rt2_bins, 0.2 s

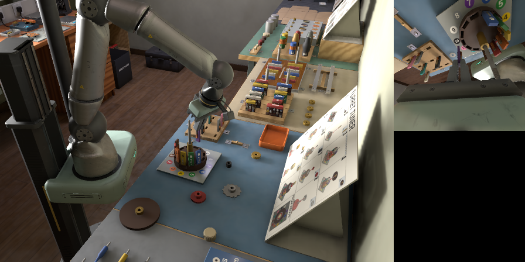R 389 28 110, -27 26 -93, -70 -71 0, 5. Base. Camera 433 -862 703, -5 82 -57, 100 5 -1

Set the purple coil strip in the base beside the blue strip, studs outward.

0 131 114 130 128 128 63 255 128 128 128
